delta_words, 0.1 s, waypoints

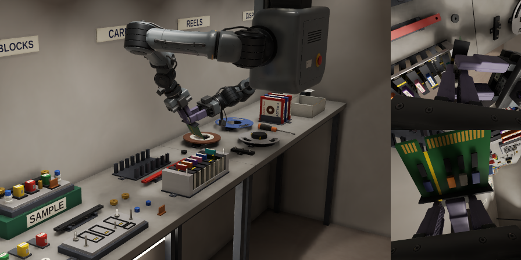R -17 550 2067, -81 31 -49, 52 0 -85, 43. L -20 557 2064, 43 87 25, 74 -50 45, 11. Base. Camera 1626, 0 28 96, 100 -1 0

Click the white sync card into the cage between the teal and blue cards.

R right 0 tipaway 0 open 17 L right 0 tipaway 1 close 11 B500500500
